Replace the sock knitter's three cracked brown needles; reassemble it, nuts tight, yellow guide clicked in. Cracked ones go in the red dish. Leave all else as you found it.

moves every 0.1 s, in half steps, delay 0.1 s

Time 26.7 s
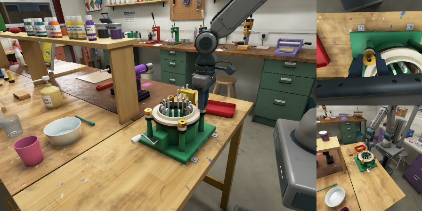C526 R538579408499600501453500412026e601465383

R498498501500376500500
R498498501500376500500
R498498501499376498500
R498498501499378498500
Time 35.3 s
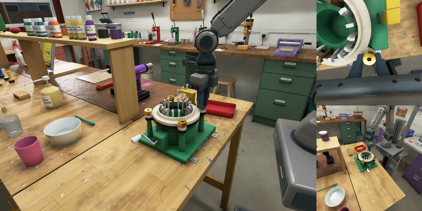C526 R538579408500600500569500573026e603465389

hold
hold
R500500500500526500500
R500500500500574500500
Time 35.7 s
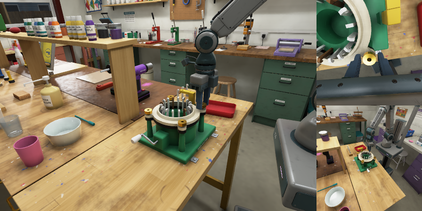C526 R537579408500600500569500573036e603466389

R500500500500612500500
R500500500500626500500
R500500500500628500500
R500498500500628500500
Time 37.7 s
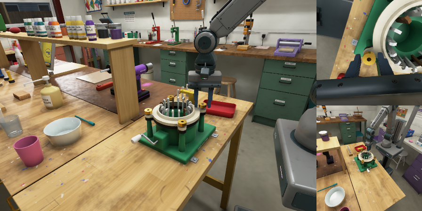C526 R537579408499600500403499525036e600465380

R500500500500628500500
R500500500500628500500
R500500500500610500500
R500500500500580500500
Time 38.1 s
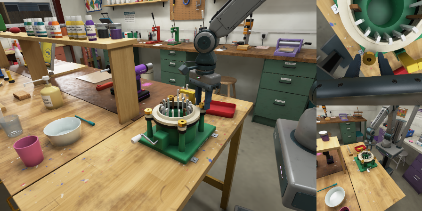C526 R537579408500600500449500586036e599465379

R500500500500546500464
R500500500500520500500
hold
hold
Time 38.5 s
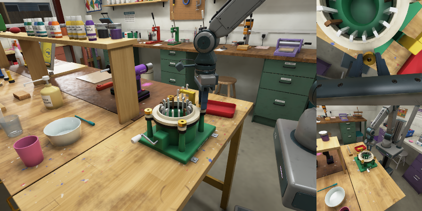C526 R537579408499600500497500600026e598465378

R500500500500472500500
R500500500500426500500
R500498500500388500500
R500498500500374500500
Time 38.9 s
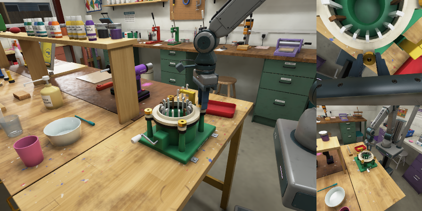C526 R537579408500600500485500599026e599465378

R500498500500374500500
R500498500500374500500
R500498500500372500500
R500496500500372500500
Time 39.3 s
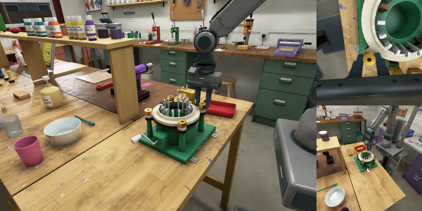C526 R537579408500600500410500544026e599465380

R500496500500372500500
R500496500500372500500
R500496500500372500500
R500496500500372500500
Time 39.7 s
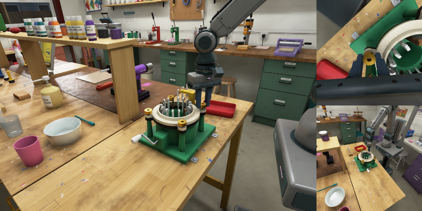C526 R538579408500600500409500458026e600465381

R500494500500374500500
R500494500500374500500
R500494500500372500500
R500494500500372500500
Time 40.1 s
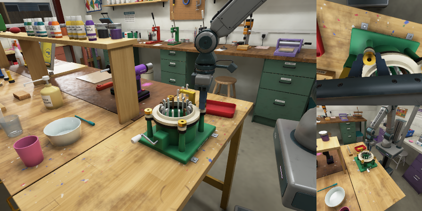C526 R538579408499600501475500403026e601465383

R500494500500372500500
R500494500500372500500
R500492500500372500500
R500492500499372498500
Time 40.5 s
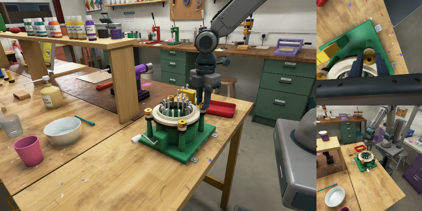C526 R538579408499600500550501414026e602465384

R500492500499372498500
R500492500500372500500
R500492500500374500500
R500490500500374500500
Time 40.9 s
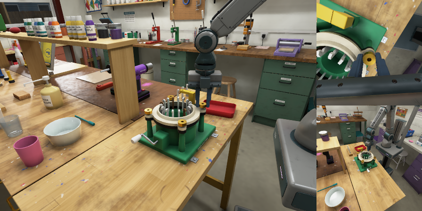C526 R538579408500600500599500485026e602465386

R500490500500400500500
R500490500500446500500
hold
hold
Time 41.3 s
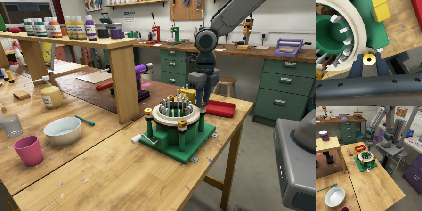C526 R537577408500600501581500559026e603465387

hold
R502502499
hold
R502502499
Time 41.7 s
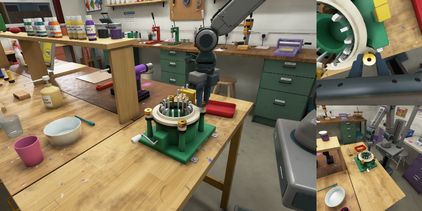C526 R537577408500600500581500559026e603465387

hold
hold
hold
R500482500
R503466501500504500500
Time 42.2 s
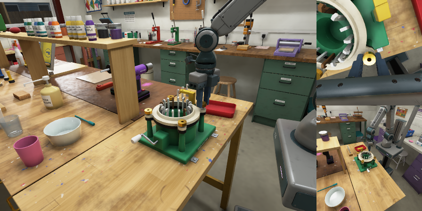C526 R538578408500600500581500559026e603465387

R511462506500526500500
R521472513500556500500
R533494520500588500500
R541514524500610500500
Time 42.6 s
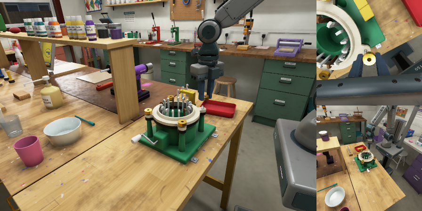C526 R540571410500600500593500537026e608464384

R544526526500622500500
R544528526500624500500
R544528526500624500500
R544528526499624498500
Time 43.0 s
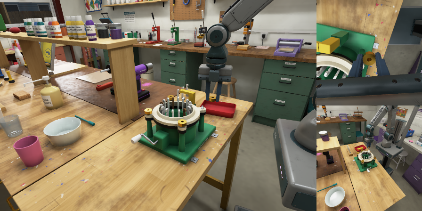C526 R548576415499600500594501465026e610463383

R544528526499626498500
R544530526502626499500
R546534526502624499500
R544544525500620500500
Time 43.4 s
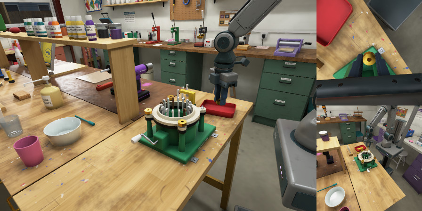C526 R558582420499600500523500403026e610463384

R536570523500606500500e471512543
R530594518500584500500
R520602511500554500500
R509590505500526500500
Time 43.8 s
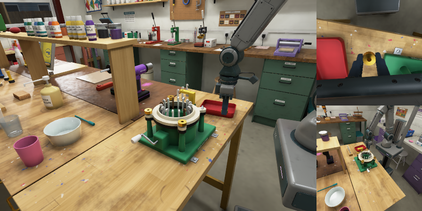C526 R565598425499600500456500410026e605466392

R503566501500508500500
R500544500
R500522500
hold
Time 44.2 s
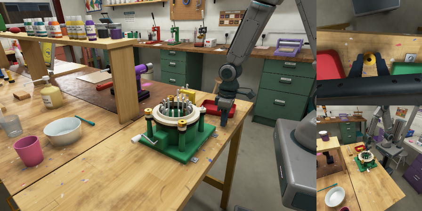C526 R566611425500600500450500413026e594472402

hold
R500502500500500500512
hold
R500498500
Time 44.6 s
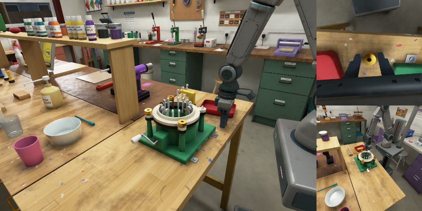C526 R566611425500600500450500413038e593472402

R500478500
R500454500
R500418500
R500390500
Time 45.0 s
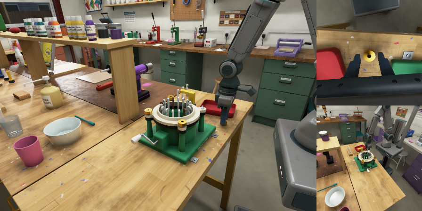C526 R566607425500600500450500413038e597470399

R498372501500504500500
R494368501500510500500
R477372503499534498500
R459384505499562498500
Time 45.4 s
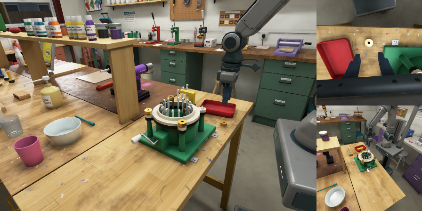C526 R565579425499600501446500416038e613463383

R435422507499592498500
R421460508500612500500
R414488509500624500500
R413500510500626500500
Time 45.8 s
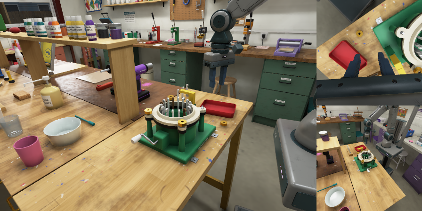C526 R552565426500600500406500466038e614462380

R414504507500626500500
R414506507502626499500
R415506506503626501500
R416506508501626502500
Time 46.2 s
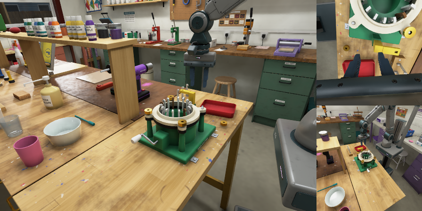C526 R537566428501600500409500541038e602465387

R416504508501626502500
R416504508501624502500
R420510507500618500500
R429516507500606500500e438532508
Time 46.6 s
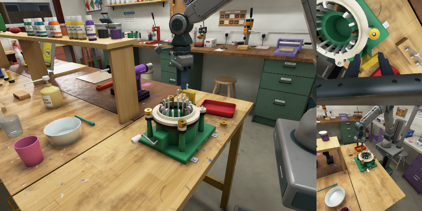C526 R520566429500600500473500596038e588471390

R452530506502572499500e453526507
R477538501503536501500
R494528501501512502500
R500512500
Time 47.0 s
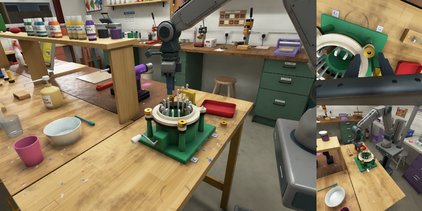C526 R509573430501600500526500596038e578476391

hold
hold
hold
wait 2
R498498501
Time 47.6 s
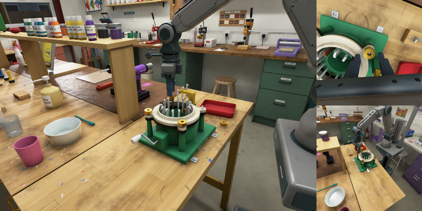C526 R509573430500600500527500596038e578476392

hold
hold
hold
R500512500
R500524500
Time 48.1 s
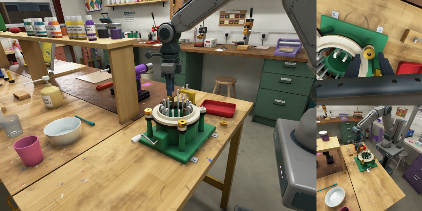C526 R509573431500600500527500596038e578476392

R500532500
R500530500
R500520500
hold
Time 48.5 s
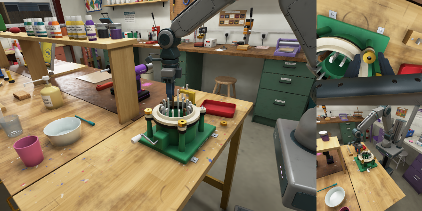C526 R509579431500600500527500596038e575478392

hold
R502498499500500500462
hold
R500500500
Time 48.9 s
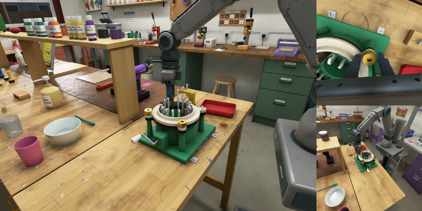C526 R509580430500600500527500596038e575478393

R500500500
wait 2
R500500500500452500500
R500500500500406500500
R500500500500380500500
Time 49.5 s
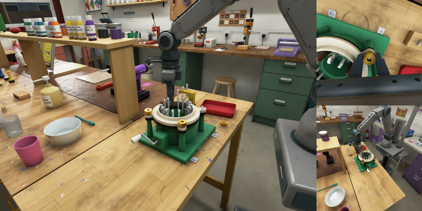C526 R509579431500600500517500599026e575478393

R500500500500378500500
R500500500498376501500
R500500500498378501500e516502532
R500500500500378500500
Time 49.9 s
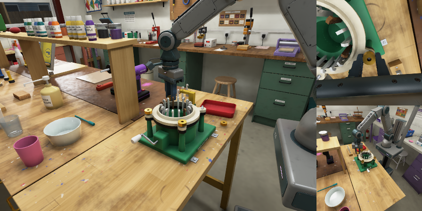C526 R509579431500600501437499578026e578478398

R500500500500378500500
R500500500500378500500
R500500500499378498500
R500500500499378498500
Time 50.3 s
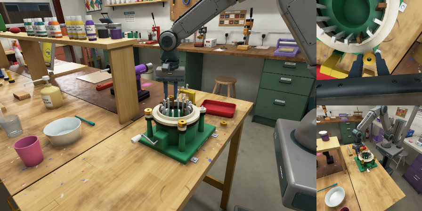C526 R509579431500600501400500504026e581478403

R500500500499376498500e513508536
R500500500499376498500
R500500500499378498500
R500500500499378498500
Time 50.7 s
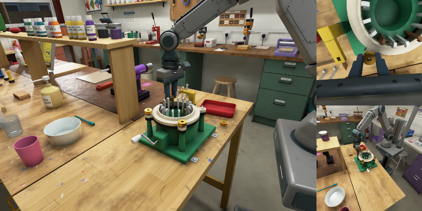C526 R509579431499600501431500427026e584479409

R500500500499378498500
R500500500499378498500
R500500500500378500500e514516537
R500500500500378500500
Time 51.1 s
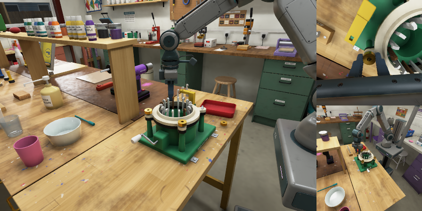C526 R509580431500600501509501400026e586481415

R500500500500378500500
R500500500500378500500
R500500500500376500500
R500500500500376500500e512526543
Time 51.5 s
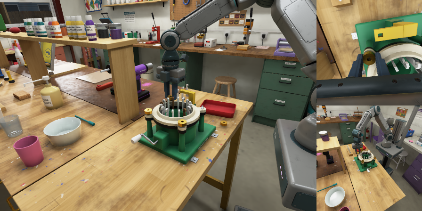C526 R509580431500600501581501441026e589485423

R500500500500378500500
R500500500500378500500
R498500501500378500500
R498500501499378498500e508534542
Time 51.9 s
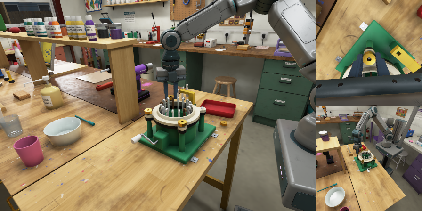C526 R509580431500600501597500523026e592490431

R498498501500378500500
R498498501500378500500
R498498501500386500500
R498498501500424500500e504528524
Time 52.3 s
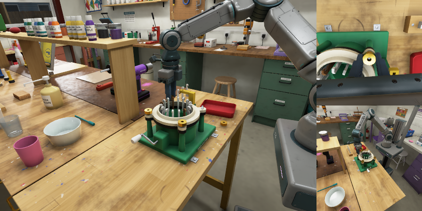C526 R509580431500600501547499588026e593496439

hold
hold
hold
R498500501500500500510
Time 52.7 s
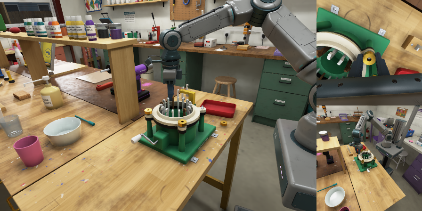C526 R509580431500600501515499599026e594500442

hold
R500500500
hold
R502500499500528500500
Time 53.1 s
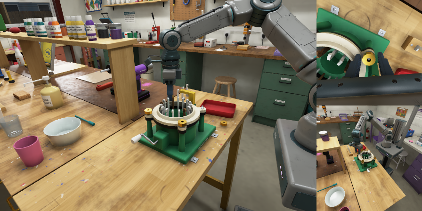C526 R509580431500600501514499599036e594500442

R500500500500574500500
R500500500500610500500
R499500498500624500500
R500500500500626500500e492466462
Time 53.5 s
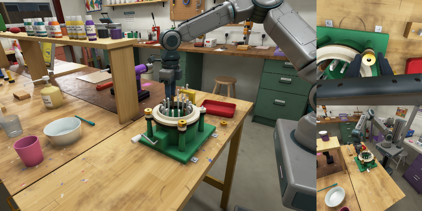C526 R509580431500600501554499584036e593496438

R500498500500626500500
R502498499500624500500
R500500500500624500500
R500500500502626499500e488476464
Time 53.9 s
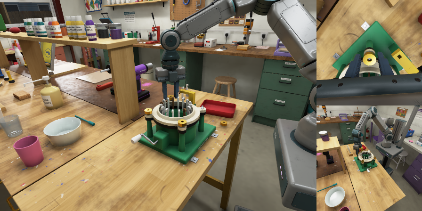C526 R509579431500600500599500512036e591489430

R500500500502626499500
R500500500500626500500
R502500499500624500500
R500500500500624500500
